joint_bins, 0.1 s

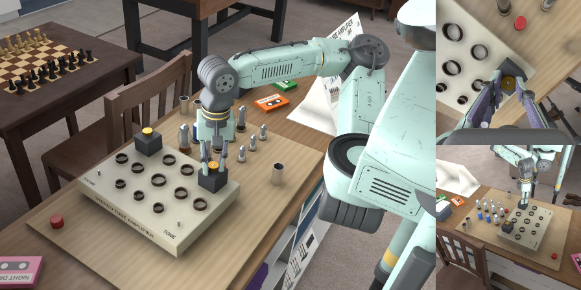R joints 77 108 -73 131 115 -90 112, 558 -34 134, 1 0 -100, -82 -57 -1, 25. Torso joints 603. Base. Camera 170 595 785, 40 -67 -62, -84 -54 4

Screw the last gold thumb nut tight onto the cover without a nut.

128 130 127 128 129 130 141 32 128 128 128 128
